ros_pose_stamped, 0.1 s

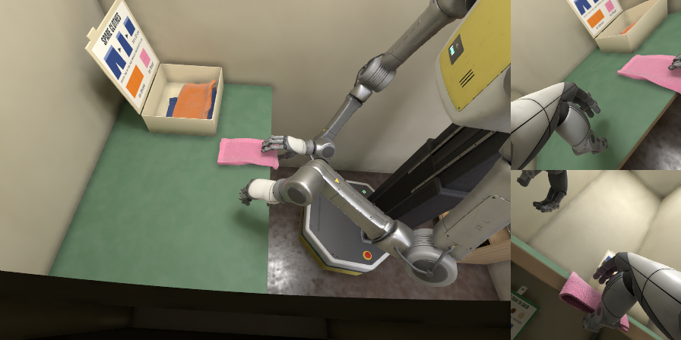R 533 -6 785, 82 14 -56, 55 9 83, 72, tips 11 6 134, 25 95 136, 6 94 136, -11 95 131. L 538 254 900, 0 0 -100, -98 17 0, 48, tips 13 -18 134, 25 -83 135, 6 -83 135, -11 -84 131. Base. Camera 523 581 1654, 6 -50 -87, -98 -17 3
right_pose: {position: {x: 0.5329, y: -0.0060, z: 0.7849}, orientation: {x: 0.570, y: 0.675, z: 0.357, w: 0.303}}
right_gripper: {position: 0.0723}
right_thumb: {thumb_x: 0.0113, thumb_y: 0.0060, thumb_z: 0.1340}
right_index: {index_x: 0.0248, index_y: 0.0953, index_z: 0.1355}
right_middle: {middle_x: 0.0062, middle_y: 0.0935, middle_z: 0.1356}
right_ring: {ring_x: -0.0113, ring_y: 0.0950, ring_z: 0.1315}
left_pose: {position: {x: 0.5382, y: 0.2541, z: 0.9000}, orientation: {x: -0.643, y: 0.766, z: -0.002, w: 0.001}}
left_gripper: {position: 0.0483}
left_thumb: {thumb_x: 0.0133, thumb_y: -0.0184, thumb_z: 0.1341}
left_index: {index_x: 0.0250, index_y: -0.0826, index_z: 0.1354}
left_middle: {middle_x: 0.0062, middle_y: -0.0832, middle_z: 0.1352}
left_ring: {ring_x: -0.0113, ring_y: -0.0836, ring_z: 0.1310}
base: {forward: 0.0000, left: 0.0000, turn_left: 0.000}

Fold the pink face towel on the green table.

right_pose: {position: {x: 0.5294, y: -0.0069, z: 0.7859}, orientation: {x: 0.570, y: 0.675, z: 0.358, w: 0.304}}
right_gripper: {position: 0.0648}
right_thumb: {thumb_x: 0.0123, thumb_y: 0.0100, thumb_z: 0.1340}
right_index: {index_x: 0.0247, index_y: 0.0913, index_z: 0.1356}
right_middle: {middle_x: 0.0062, middle_y: 0.0886, middle_z: 0.1356}
right_ring: {ring_x: -0.0113, ring_y: 0.0900, ring_z: 0.1315}
left_pose: {position: {x: 0.5384, y: 0.2541, z: 0.9000}, orientation: {x: -0.643, y: 0.766, z: -0.002, w: 0.001}}
left_gripper: {position: 0.0488}
left_thumb: {thumb_x: 0.0128, thumb_y: -0.0178, thumb_z: 0.1345}
left_index: {index_x: 0.0246, index_y: -0.0827, index_z: 0.1357}
left_middle: {middle_x: 0.0060, middle_y: -0.0838, middle_z: 0.1357}
base: {forward: 0.0002, left: 0.0001, turn_left: 0.000}
